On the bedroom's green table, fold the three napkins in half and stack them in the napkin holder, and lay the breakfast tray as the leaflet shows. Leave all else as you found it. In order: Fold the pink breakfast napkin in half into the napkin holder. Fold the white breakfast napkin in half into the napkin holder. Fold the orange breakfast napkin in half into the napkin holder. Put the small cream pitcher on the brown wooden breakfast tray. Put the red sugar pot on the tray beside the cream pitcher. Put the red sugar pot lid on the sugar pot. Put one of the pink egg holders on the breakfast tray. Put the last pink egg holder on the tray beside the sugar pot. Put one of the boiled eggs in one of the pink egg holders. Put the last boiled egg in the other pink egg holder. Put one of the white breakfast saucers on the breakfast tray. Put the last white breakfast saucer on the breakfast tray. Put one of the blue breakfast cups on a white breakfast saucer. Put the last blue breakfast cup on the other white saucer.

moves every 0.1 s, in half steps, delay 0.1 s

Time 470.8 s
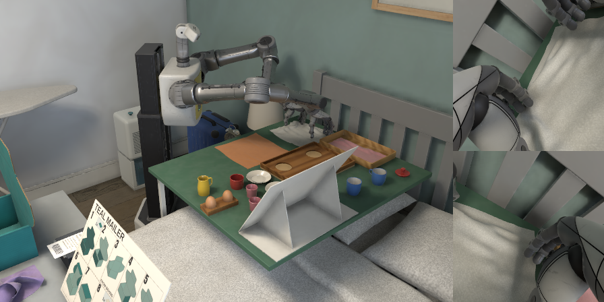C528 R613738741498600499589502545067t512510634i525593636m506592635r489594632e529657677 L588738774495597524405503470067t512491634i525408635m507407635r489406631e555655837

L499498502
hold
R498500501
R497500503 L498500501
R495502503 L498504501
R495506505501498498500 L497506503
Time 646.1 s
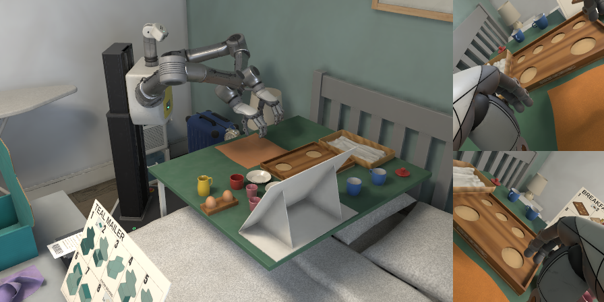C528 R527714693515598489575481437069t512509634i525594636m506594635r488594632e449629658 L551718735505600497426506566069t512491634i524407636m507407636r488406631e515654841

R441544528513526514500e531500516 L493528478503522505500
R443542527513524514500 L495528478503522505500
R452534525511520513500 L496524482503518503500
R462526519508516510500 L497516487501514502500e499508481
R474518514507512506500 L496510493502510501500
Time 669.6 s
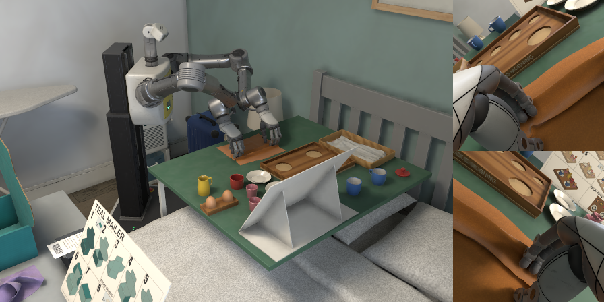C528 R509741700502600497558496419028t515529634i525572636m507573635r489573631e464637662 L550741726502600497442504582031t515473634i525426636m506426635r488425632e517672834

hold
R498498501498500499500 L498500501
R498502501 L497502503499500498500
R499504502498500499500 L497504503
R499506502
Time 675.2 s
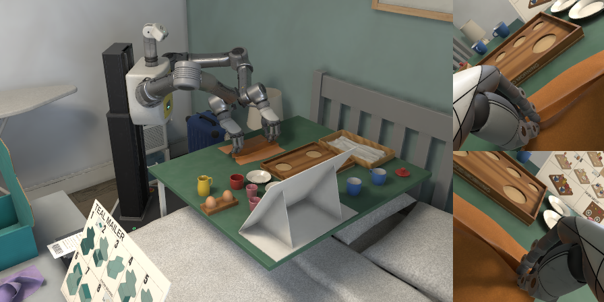C528 R510735698503600496558495419000t518546633i525559636m506558634r489554631e460635661 L551735725503600496442505582000t518452632i525440636m506442634r488445632e517668834

R499492502t501515494m500496499 L498490501t501486494
R498494501t501516494 Lt501486494
Rt501516494 Lt501486494
Rt501516493i498487495m500496498 Lt501487494
Rt501516493r500499500 Lt501487494
Rt501516493 Lt501486494
Rt501516493 Lt501486494
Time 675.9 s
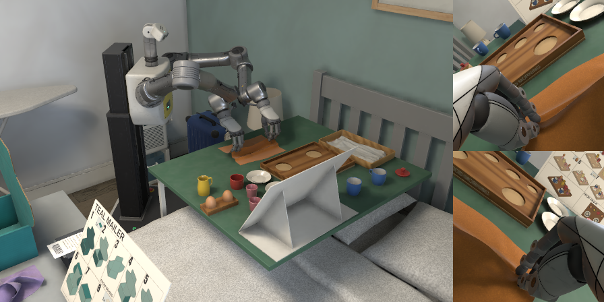C528 R510734698503600496558495419000t518547633i526558636m506558634r489553631e459634661 L551734724503600496442505582000t518452632i525440635m506443634r489446632e517668834

Rt501516493 Lt501486494
R499496502t501516493 L498496501t501486494
R499492502t501516493 L497490503t501486494
R499484502t501516493 L497482503t501486494
R499472502498498499500t501516493 L497472503t501486494
R500460500t501516493 L497460503498498499500t501486494
R498446499498496499500t501516493 L497446505t501486494e495466503
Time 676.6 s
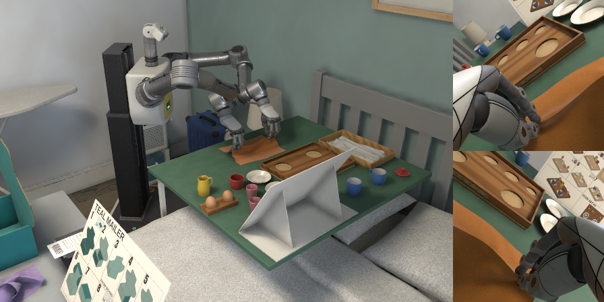C528 R511730698503600495559495419000t518547633i526558636m506558634r489552631e456632660 L550730725503600496442505582000t518452632i525440635m506443634r489446632e517665834

R500438500499496498500t501516493 L496438507t501486494e493458504
R502434499499494498500t501516493 L496434507498498499500t501486494e492460506
R509436498497492497500t501516493 L497434510497494497500t501486494
R518438496495486497500t501516493e471484499 L502436517497490497500t501486494
R526442496493482494500t501516493 L502442523497488497500t501486494
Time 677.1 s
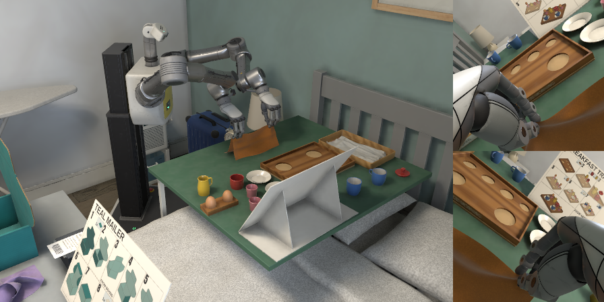C528 R512714697505600494563492423000t518547633i526558636m506558634r489552631e446627657 L550714726505600494439508579000t518452632i525440635m506443634r489446632e515654838

R530444497494480492500t501516493 L504444526495484497500t501486494
R532446496494478492500t501516493 L503448528495482495500t501486494
R536454495492476492500t501516493 L503454528495480495500t501486494
R540462498492474490500t501516493 L503462528495480495500t501486494
R546474500494474490500t501516493 L503472530495478495500t501486494e495484517
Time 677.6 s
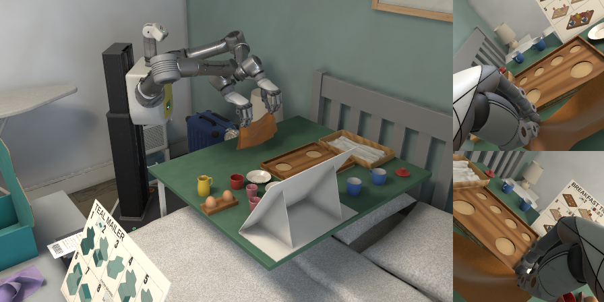C528 R522701695513599489577483438000t518547633i526558636m506558634r489552631e440627655 L552700733510599490428514568000t518452632i525440635m506443634r489446632e513648844

R548482498494476490500t501516493 L502482532496476493500t501486494e496488515
R549488501495476488500t501516493 L501488529496476493500t501486494e497494512
R551490503495474488500t501516493 L499490527496476493500t501486494e498496506
R553490504497474489500t501516493 L500490525496476493500t501486494
R552492505497474489500t501516493 L500492525496476493500t501486494
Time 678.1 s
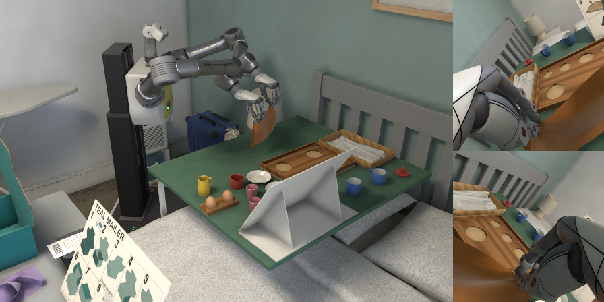C528 R536696695524596488587474459000t518547633i526558636m506558634r489552631e441629654 L553696740519598489416522550000t518452632i525440635m506443634r489446632e512645848

R554494508497474487500t501516493 L500494523498474493500t501486494
R557494511497474487500t501516493e521504508 L501494521498474493500t501486494
R559496513497474487500t501516493 L501494519498476491500t501486494
R558496517497476487500t501516493 L503496519498476491500t501486494
R557498519500478485500t501516493 L506498518500476494500t501487494
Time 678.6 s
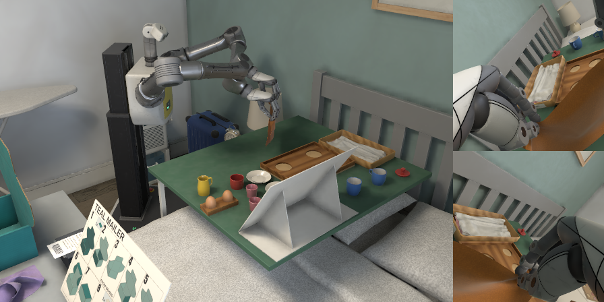C528 R553695698536593492591464482000t518547633i526557636m506558634r489552631e446630656 L554695745528596491409530529000t518452632i525440635m506443634r489446632e512644847

R557500519500478485500t501516493 L506500516500478494500t501487494
R559502520500478485500t501516493 L507498514500478494500t501487494e498494477
R558500522502478486500t501516493 L507498512500478494500t501486495
R555500525502478486500t501516493 L507498512500478494500t501486495
R555500527501480488500t501516493 L508500510500478494500t501486495
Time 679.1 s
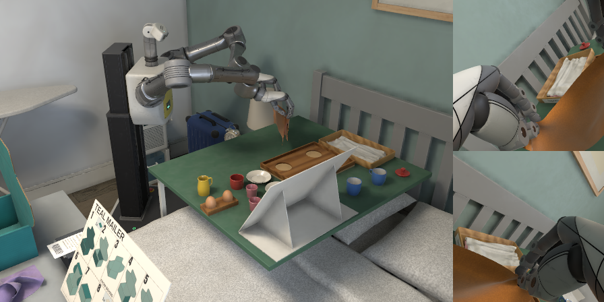C528 R569695703547588500588453500000t518547633i526557636m506558634r489552631e455633658 L557695749535594497407535509000t518452632i525440635m506443634r489446632e512643842

R557500527501480488500t501516493 L510498509502478494500t501487494
R556500529501480488500t501516493 L514498510502478494500t501487494
R554502529501480488500t501516493 L514500510502480494500t501487494
R550500530503482490500t501516493 L514498510502480494500t501487494
R542500528504486493500t501516493 L511498507500484494500t501487494
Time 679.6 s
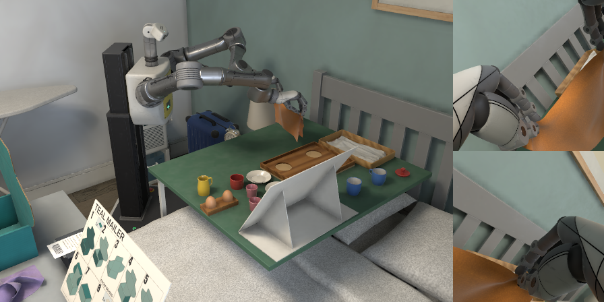C528 R585695710554583510582445516000t518547633i526557636m506558634r489552631e466636664 L561695751539592504409539491000t518452632i525440635m506443634r489446632e511644835

R532498521502490494500t501516493 L509498504499488496500t501487494
R521498514502492494500t501516493 L505498503501492498500t501487495
R510498509t501516493 L501498502501494498500t501487495
R502498507501498498500t501516493 L499498502501498498500t501487495
R499496504t501516493 Lt501487494e499500496
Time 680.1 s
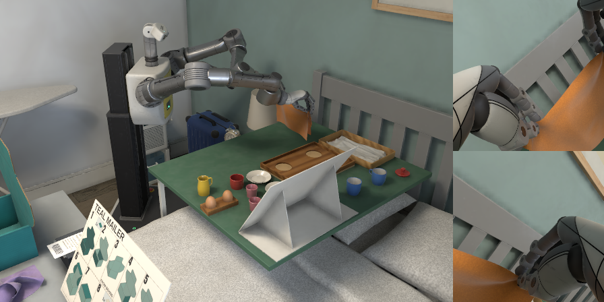C528 R592695714556581515578442521000t518547633i526557636m506558634r489552631e470638667 L563695752541591508411542482000t518452632i525440635m506443634r489446632e511645832

Rt501516493 Lt501487494
Rt501516493 Lt501487494
Rt501516493 Lt501487494
Rt501516493 Lt501487495
Rt501516493 Lt501487495
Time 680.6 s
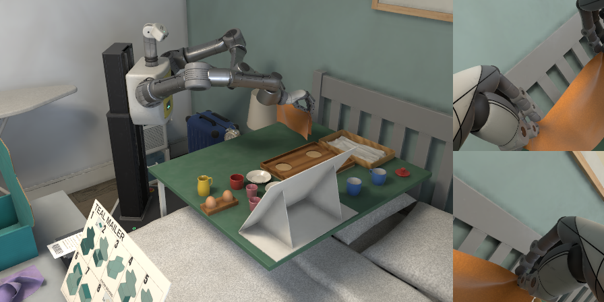C528 R592695714557581515578441521000t518547633i526557636m506558634r489552631e470638667 L563695752541591508411542483000t518452632i525440635m506443634r489446632e511644832

Rt501516493 Lt501487494
Rt501516493 Lt501487494
Rt501516493 Lt501487494
Rt501516493 Lt501487495
Rt501516493 Lt501487495
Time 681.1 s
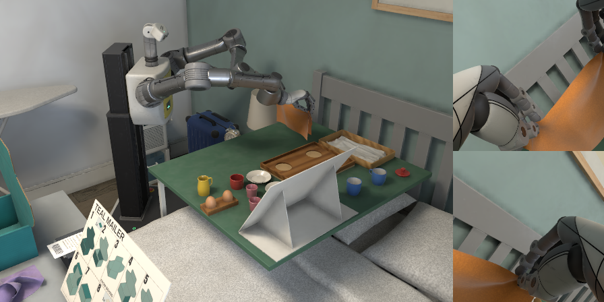C528 R592695714557581515578441521000t518547633i526557636m506558634r489552631e470638667 L563695752541591508411542483000t518452632i525440635m506443634r489446632e511644832

Rt501516493 Lt501487494 B502500500
Rt501516493 Lt501487494 B508500500
Rt501516493 Lt501487494 B518500500
Rt501516493 Lt501487495 B528500500
Rt501516493 Lt501487495 B537500500
Rt501516493 Lt501487494 B543500499
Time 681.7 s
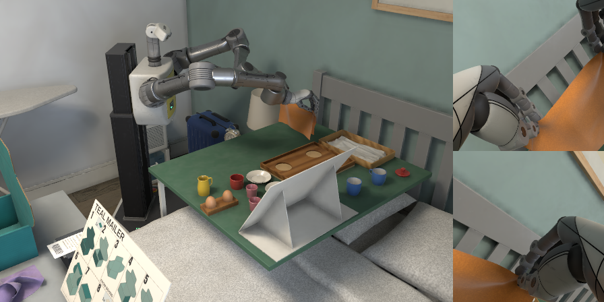C528 R601695713557581515578441521000t518547633i526557636m506558634r489552631e482638666 L572695751542591508411542483000t518452632i525440635m506443634r489446632e522644831

Rt501516493 Lt501487494 B546500499
Rt501516493 Lt501487494 B546500500
Rt501516493 L493494502t501487495 B545500500
Rt501516493 Lt501487495 B541500499
Rt501516493 Lt501487495 B534500499
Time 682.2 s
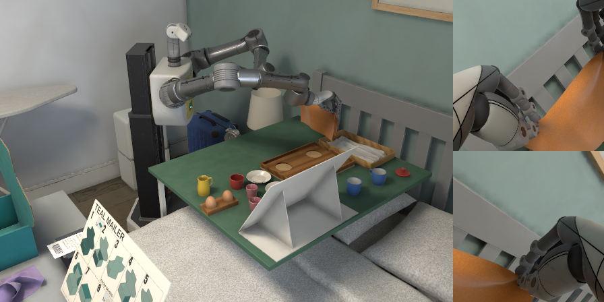C528 R625695710557581515578441521000t518547633i526557636m506558634r489552631e505638663 L596695749541591508411542483000t518452632i525440635m506443634r489446632e546644828

Rt501516493 Lt501487494 B524500500
Rt501516493 Lt501487494 B514500500
Rt501516493 Lt501487494
Rt501516493 Lt501487494
Rt501516493 Lt501487495
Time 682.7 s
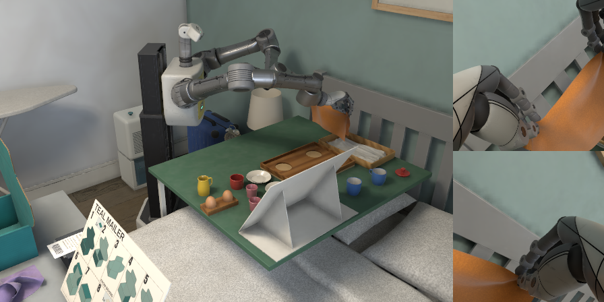C528 R633695709557581515578441521000t518547633i526557636m506558634r489552631e511638662 L605695747541591508411542483000t518452632i525440635m506443634r489446632e553644828

Rt501516493 Lt501487495
Rt501516493 Lt501487495
Rt501516493 Lt501487494
Rt501516493 Lt501487494
Rt501516493 Lt501487494
